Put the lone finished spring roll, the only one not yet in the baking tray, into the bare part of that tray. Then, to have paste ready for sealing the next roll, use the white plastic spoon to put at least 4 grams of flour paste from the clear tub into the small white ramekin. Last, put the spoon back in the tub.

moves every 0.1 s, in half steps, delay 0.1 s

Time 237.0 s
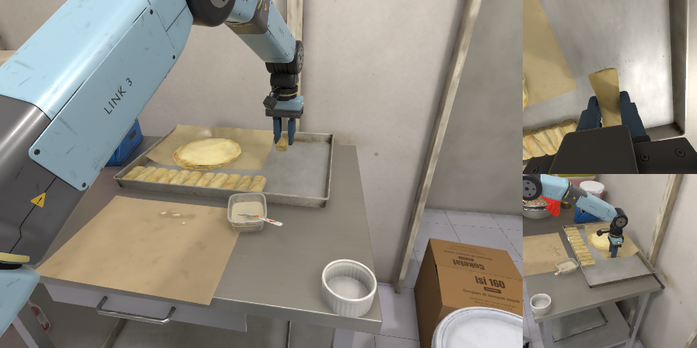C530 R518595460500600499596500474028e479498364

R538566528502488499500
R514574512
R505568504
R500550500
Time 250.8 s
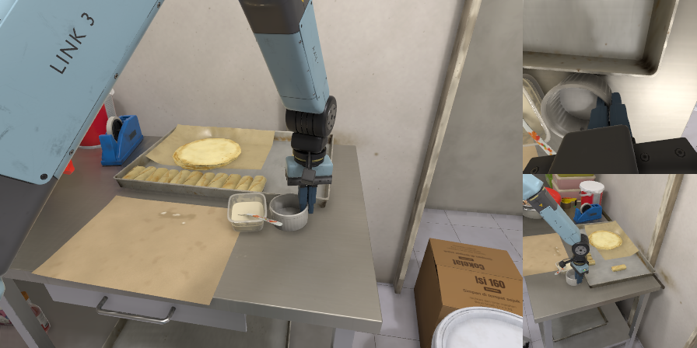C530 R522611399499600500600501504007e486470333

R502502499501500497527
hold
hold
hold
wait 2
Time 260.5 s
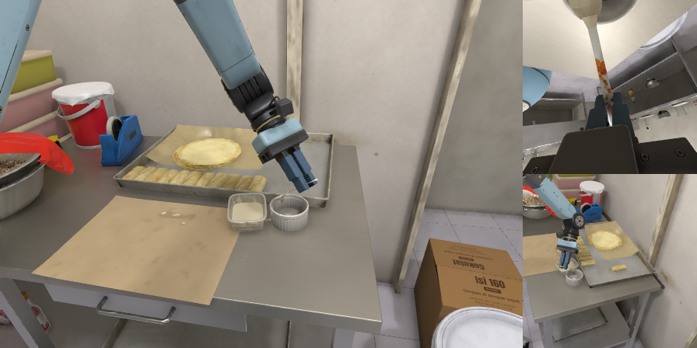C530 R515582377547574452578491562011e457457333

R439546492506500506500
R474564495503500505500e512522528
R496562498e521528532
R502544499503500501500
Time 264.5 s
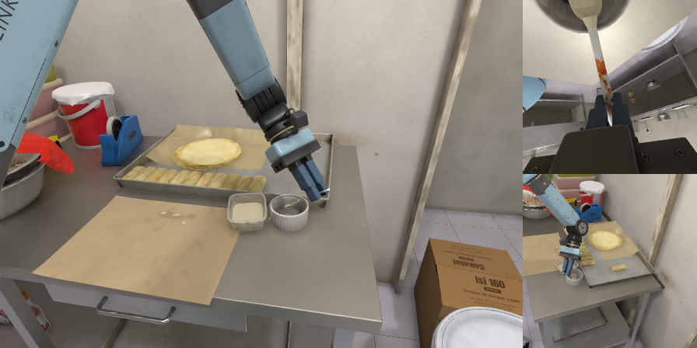C530 R525587380550569447578492562011e464466342

R502480496501500502500
R496472493509500507500
R462470488512500509500e490462452
R426482486515500510500
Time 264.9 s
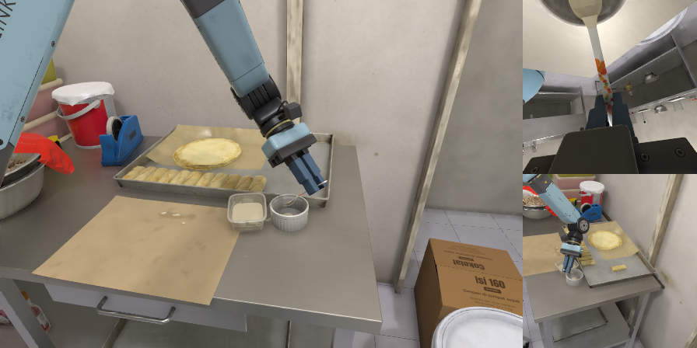C530 R524583379549570448578492562011e463461337

R406500487512500509500
R409520489510500508500
R442546493506502506500
R476564496505502504500
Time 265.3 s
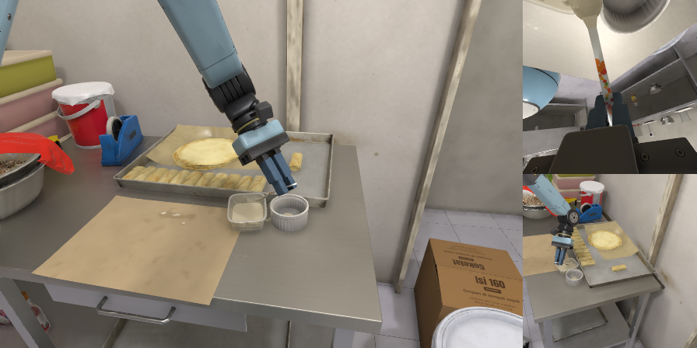C530 R506585376545577454578491562011e458457333

R495564499
R499544498
R502522499
R502506499
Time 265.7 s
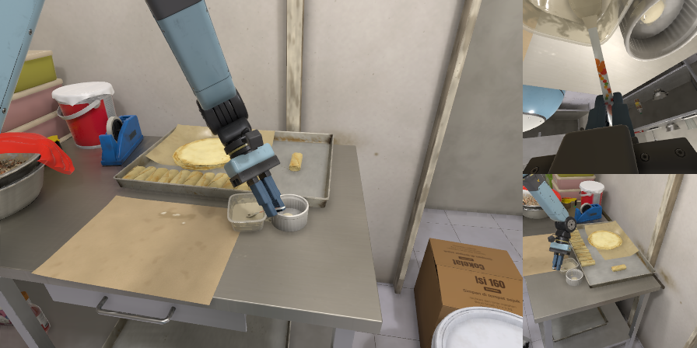C530 R505596376544578455579491561011e459462339

hold
hold
hold
hold
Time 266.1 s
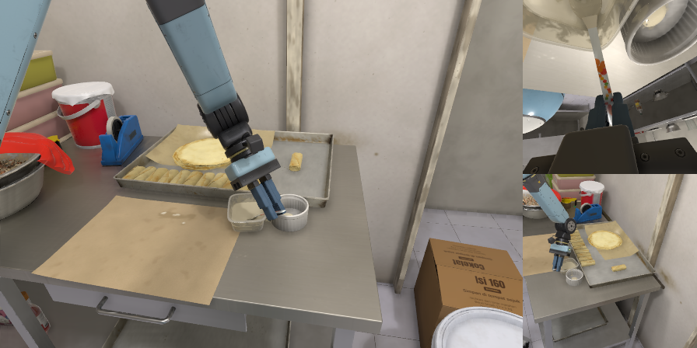C530 R505597376544578455579491561011e460462339

hold
hold
hold
R496514505513500511500
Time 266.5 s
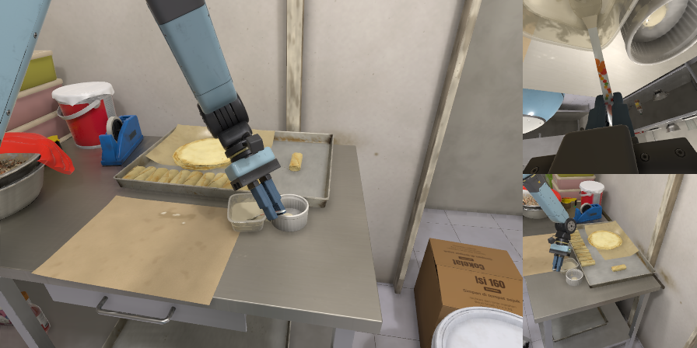C530 R505597376544578455579491561011e460462339

R491530512527500518500
R489538516534500522500e532492471
R486534520532498523500e534492470
R493508511532500523500e529480452
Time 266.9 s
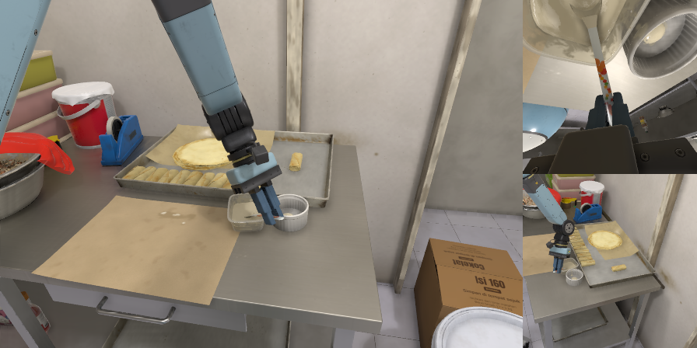C530 R503604379534589470580490560011e465460334

R498482504534500522500e526468431
R503476493534500522500
R509484492532500523500
R520494490525500518500
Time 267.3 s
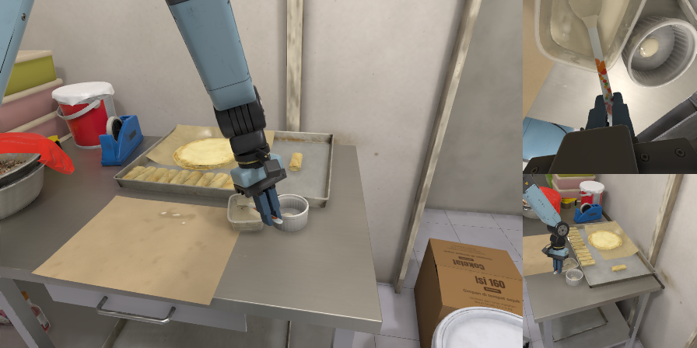C530 R502602379519598492581489558011e471454320

R533500489519500512500
R555500486
R577498481504500502500
R586498481
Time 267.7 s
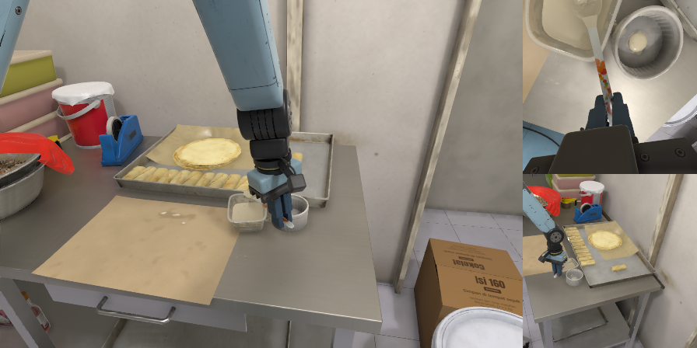C530 R511602377511599503582489556011e480455313

R586496481
R571490483494500494500
R553484487485500490500
R526474496476500484500
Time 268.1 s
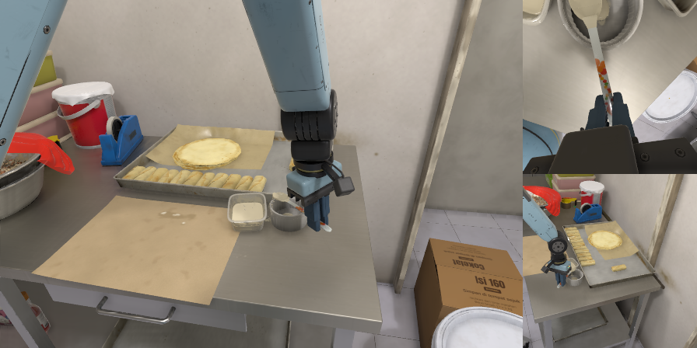C530 R528601373513599500582489557011e485457312

R507470500471500480500
R495468508468500477500
R495472508465500477500e463510555
R493472511465500477500
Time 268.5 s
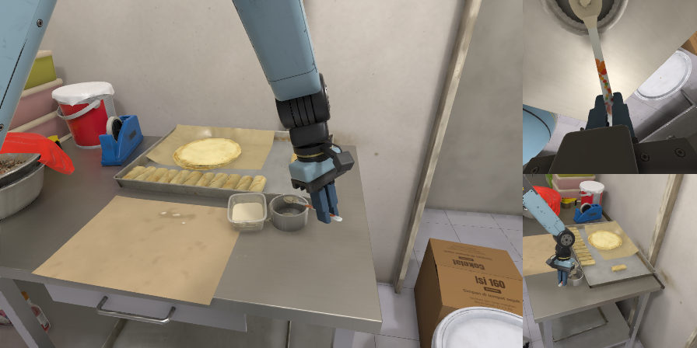C530 R529595374526594480580490559011e476458322

R491474512467500476500
R487474517467500476500
R487476517467500476500
R488474519468500477500
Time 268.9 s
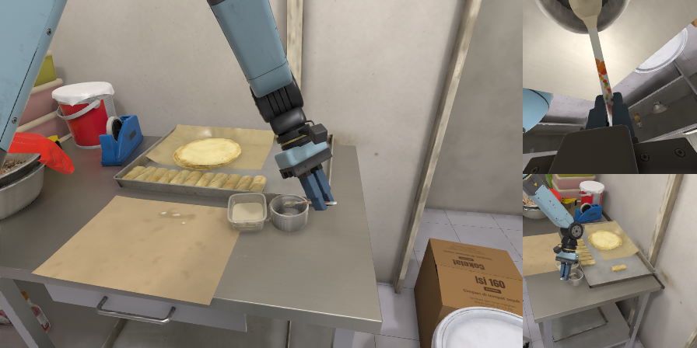C530 R527590376541581459579491561011e470462334

R488474519469500479500
R491482512478500487500
R494488506491500493500
R502480496503500501500
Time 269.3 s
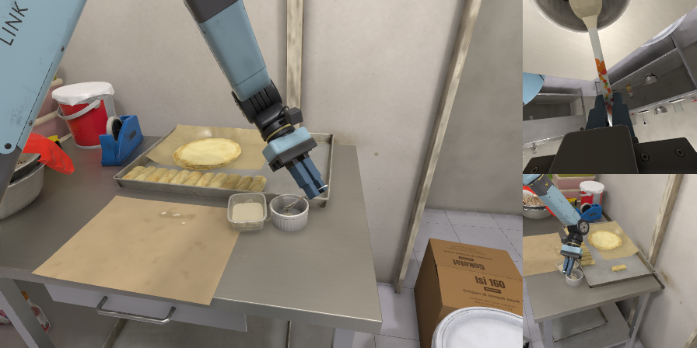C530 R525587380550567445578493563011e466466341

R496472493509500507500
R465472488512500509500
R426482486515500510500e475460454
R406498487512500509500e472468465
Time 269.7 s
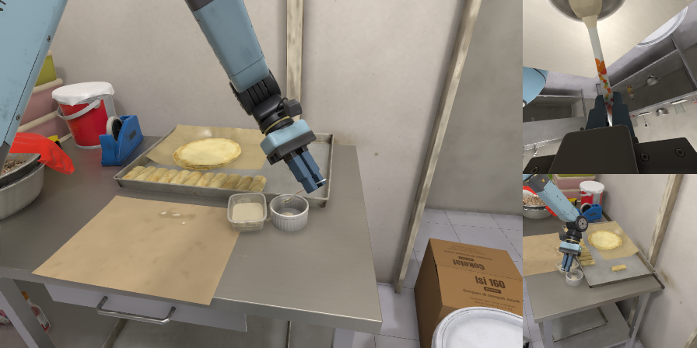C530 R520582378548572450578492562011e462459334

R411520488510502508500
R440548494506502506500
R474564495
R493562497502500503500
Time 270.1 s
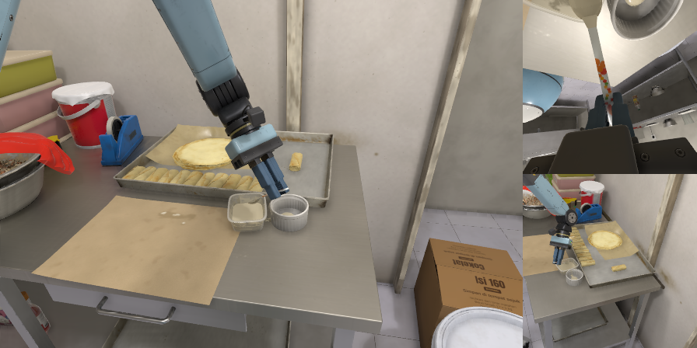C530 R505589376544577454579492561011e460459335

R499544498
R502522499
hold
hold
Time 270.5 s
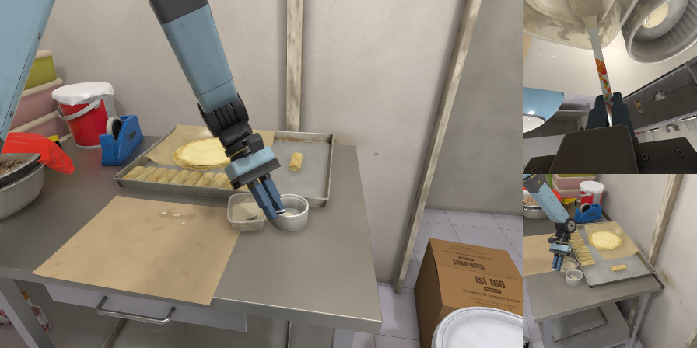C530 R505597376543578455579492561011e461462338

R502498499
hold
hold
hold
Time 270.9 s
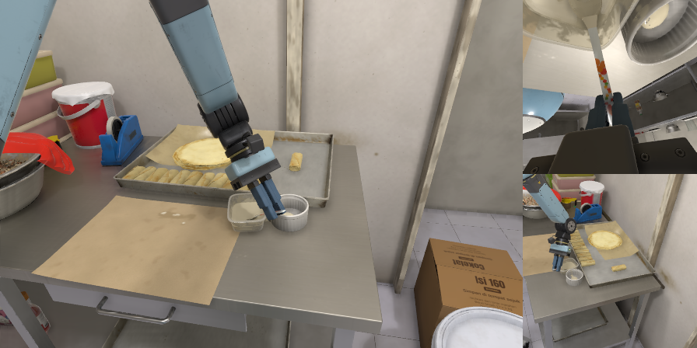C530 R505597376543578455579492561011e461462338

hold
hold
R496514505514500508500
R491532512526500517500
